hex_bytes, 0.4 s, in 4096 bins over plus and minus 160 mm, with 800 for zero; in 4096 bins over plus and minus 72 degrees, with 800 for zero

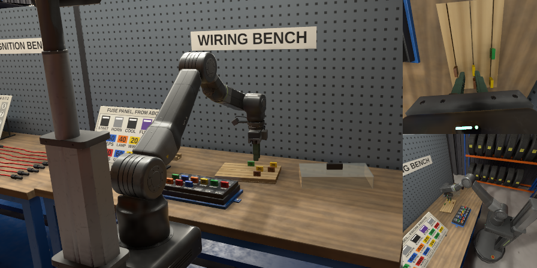R 192 571 1630, 0 100 0, 30 0 95, 23. Base. Camera 659, -2 27 96, 100 6 0

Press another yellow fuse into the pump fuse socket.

7B18608E78017F87FBCAC800800800
